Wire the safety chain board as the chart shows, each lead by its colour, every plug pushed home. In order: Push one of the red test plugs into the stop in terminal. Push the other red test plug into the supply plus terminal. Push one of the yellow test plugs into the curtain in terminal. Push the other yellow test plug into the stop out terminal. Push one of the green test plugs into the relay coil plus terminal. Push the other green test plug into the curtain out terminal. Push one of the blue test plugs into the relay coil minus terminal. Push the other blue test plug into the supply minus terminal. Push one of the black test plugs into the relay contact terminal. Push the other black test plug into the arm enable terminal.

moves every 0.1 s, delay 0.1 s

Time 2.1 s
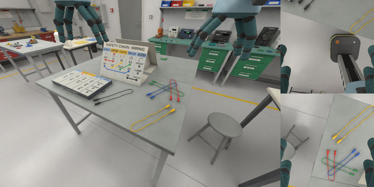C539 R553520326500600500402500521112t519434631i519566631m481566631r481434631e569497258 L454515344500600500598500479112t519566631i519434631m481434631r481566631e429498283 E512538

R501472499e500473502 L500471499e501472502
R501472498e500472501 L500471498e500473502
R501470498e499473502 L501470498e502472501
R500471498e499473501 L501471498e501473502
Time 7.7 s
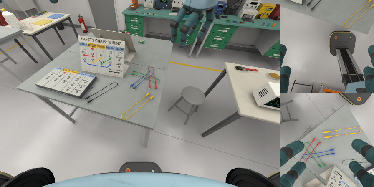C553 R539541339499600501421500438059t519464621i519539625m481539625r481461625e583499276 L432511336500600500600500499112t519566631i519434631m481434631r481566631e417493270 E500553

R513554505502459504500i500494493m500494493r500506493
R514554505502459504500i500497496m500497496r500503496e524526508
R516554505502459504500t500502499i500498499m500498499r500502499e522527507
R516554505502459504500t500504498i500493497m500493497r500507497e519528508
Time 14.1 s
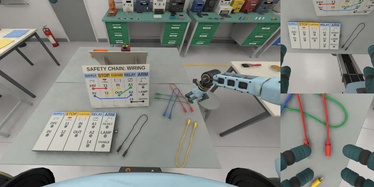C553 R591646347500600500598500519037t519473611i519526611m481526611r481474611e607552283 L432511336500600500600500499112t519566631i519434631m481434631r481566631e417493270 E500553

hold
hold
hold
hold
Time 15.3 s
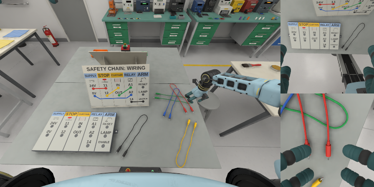C553 R590646347500600499598500519037t519473611i519526611m481526611r481474611e608556281 L432512336500600500600500499112t519566631i519434631m481434631r481566631e417493270 E500553

Re502532488
Re499532489
Re496533491
R500499499e494533490
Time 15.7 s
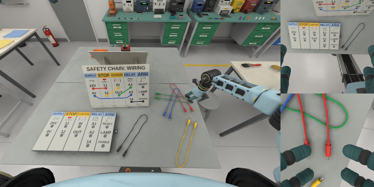C553 R590646347500600499598500519037t519473611i519526611m481526611r481474611e609566277 L432511336500600500600500499112t519566631i519434631m481434631r481566631e417493270 E500553

Re491534491
Re488534491
Re485535492
Re482535493
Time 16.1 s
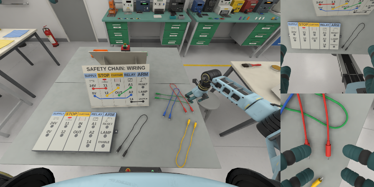C553 R590646347500600499598500519037t519473611i519526611m481526611r481474611e607577274 L432511336500600500600500499112t519566631i519434631m481434631r481566631e417493270 E500553

Re478536494
Re473535495
Re469534497
R500499499e465532499
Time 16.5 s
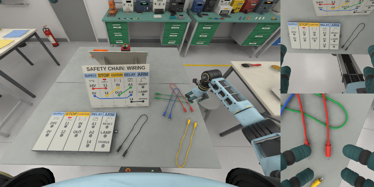C553 R590646347500600499598501519037t519473611i519526611m481526611r481474611e601588271 L432511336500600500600500499112t519566631i519434631m481434631r481566631e417493270 E500553

R500500498e468525500
Re478516501
hold
hold
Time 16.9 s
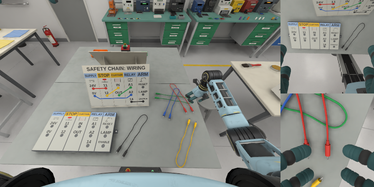C553 R591646347499600499598501519037t519473611i519526611m481526611r481474611e592597271 L432511336500600500600500499112t519566631i519434631m481434631r481566631e417493270 E500553

hold
hold
R500506499t500503498i500497498m500497498r500503498e502498501
R500514499e505496500
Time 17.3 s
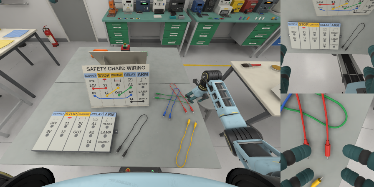C553 R591646347500600499598500519037t519473611i519526611m481526611r481474611e590597271 L432511336500600500600500499112t519566631i519434631m481434631r481566631e417493270 E500553

R501524498i500497499m500497499r500503499e508494499
R501531496501501500500t500504500i500495500m500495500r500505500e505497498
R501535496t500505500i500495500m500495500r500505500
R501535496t500501500i500499500m500499500r500501500
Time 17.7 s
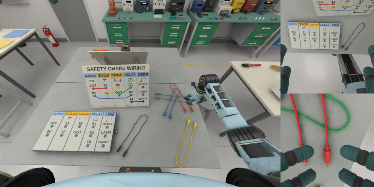C553 R591655347500600499598500519028t519478609i519522609m481522609r481478609e592596270 L432511336500600500600500499112t519566631i519434631m481434631r481566631e417493270 E500553

R500531497t500504498i500494497m500494497r500506497
R500526497t500501500i500499500m500499500r500501500
R500518498t500504499i500495498m500495498r500505498
R500512498t500505497i500493496m500493496r500507496
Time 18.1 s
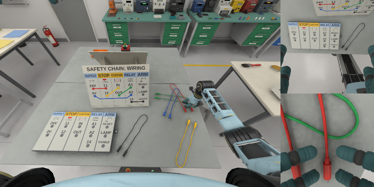C553 R591665346500600500598500518021t519481609i519518608m481518608r481482608e591597270 L432512336500600500600500499112t519566631i519434631m481434631r481566631e417493270 E500553

Rt500500501i500501501m500501501r500499501
Rt500499501
Ri500504503m500504503r500496503
hold
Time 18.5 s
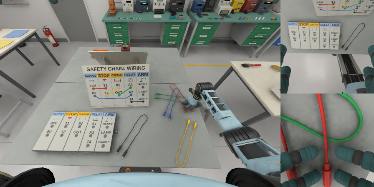C553 R591667346500600500598500518019t519482609i519517608m481517608r481483608e590598270 L432512336500600500600500499112t519566631i519434631m481434631r481566631e417493270 E500553

hold
R499500499
R500502499
R500504499
R500505499
R499506499
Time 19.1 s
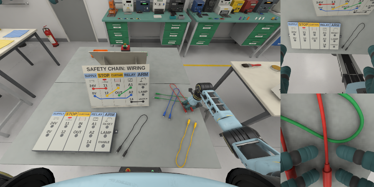C553 R591668346500600500598500518020t519482609i519518609m481518609r481482609e590598271 L432512336500600500600500499112t519566631i519434631m481434631r481566631e417493270 E500553

R500499499
Rr500499501
Rt500499501m500501501
R500499499i500501501
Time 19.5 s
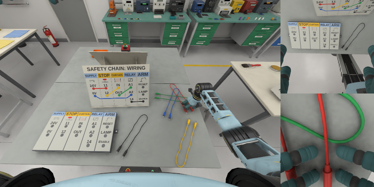C553 R591668346500600500598500518020t519482609i519518609m481518609r481482609e590598271 L432512336500600500600500499112t519566631i519434631m481434631r481566631e417493271 E500553

hold
hold
Rt500505500i500495500m500495500r500505500
R500501499
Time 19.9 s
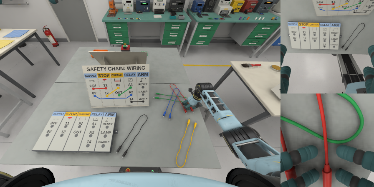C553 R591668346500600500598500518021t519482609i519519609m481519609r481482609e590598271 L432512336500600500600500499112t519566631i519434631m481434631r481566631e417493270 E500553

Rt500505500i500495500m500495500r500505500
R500502499t500505500i500495500m500495500r500505500
Rt500505500i500495500m500495500r500505500
Rt500505500i500495500m500501500r500499500
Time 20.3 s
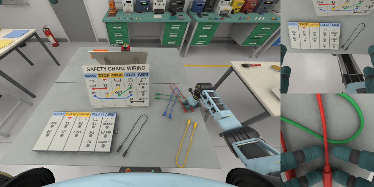C553 R591668346500600500598500518010t519487609i519513609m481513609r481487609e590598271 L432512336500600500600500499112t519566631i519434631m481434631r481566631e417493270 E500553

Rt500505500i500495500m500501500r500499500
Rt500505500i500495500
Rt500505500i500495500
Rt500501500i500497500
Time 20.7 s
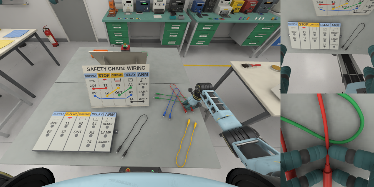C553 R591668347500600500598500518000t519493609i519509609m481514609r481487609e590598271 L432512336500600500600500499112t519566631i519434631m481434631r481566631e417493271 E500553

Rt500502498i500496497m500496498r500504498
Rt500504496i500493495m500492496r500507496
Rt500506495i500490493m500490494r500510494
hold
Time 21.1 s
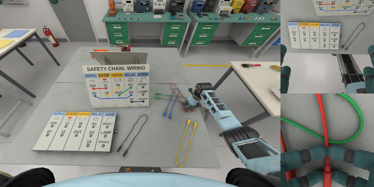C553 R591668347500600501598500518000t519493609i519508609m481513609r481488608e590598271 L432512336500600500600500499112t519566631i519434631m481434631r481566631e417493271 E500553

Ri500491494
hold
hold
R505495499500501500500t500506496
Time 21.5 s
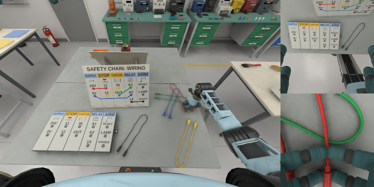C553 R591668346500600500598500518000t519494608i519507608m481512608r481488608e590598271 L432512336500600500600500499112t519566631i519434631m481434631r481566631e417493270 E500553

R510489498500502500500i500491493m500491494r500509494
R516477498500507500500
R519467498500511500500
R518459498500513500500
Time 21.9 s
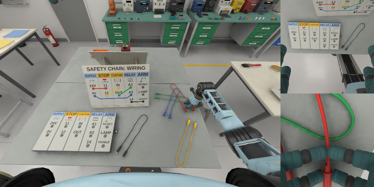C553 R594665346500600500599500516000t519494608i519507608m481512608r481489608e592597270 L432512336500600500600500499112t519566631i519434631m481434631r481566631e417493270 E500553

R515456498500514500500
R510458499500511500500
R506463499500508500500
R503470499499505500500
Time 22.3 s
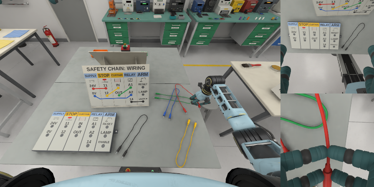C553 R599652346500600501600500501000t519494608i519507608m481512608r481489608e597594269 L432512336500600500600500499112t519566631i519434631m481434631r481566631e417493270 E500553

R501478499499503500500
R500487499e504493503
hold
R500497499
